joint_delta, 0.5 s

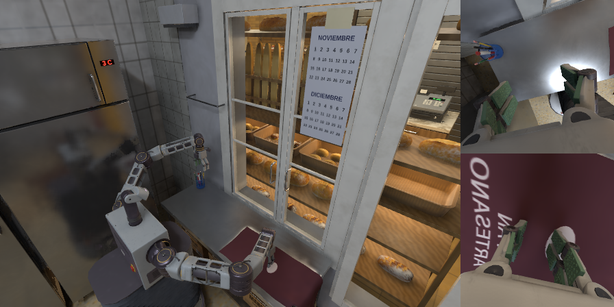R joints 101 65 -118 91 -86 71 24, 576 -439 619, 0 0 -100, 0 -100 0, 49. L joints 124 35 -112 67 116 -100 29, 660 270 973, 0 0 -100, 0 -100 0, 90. Torso joints 89. Camera -208 -1002 1944, 59 64 -50, 72 -69 -4

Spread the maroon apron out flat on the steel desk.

R483527513424514506399500 L500499500499500500500500
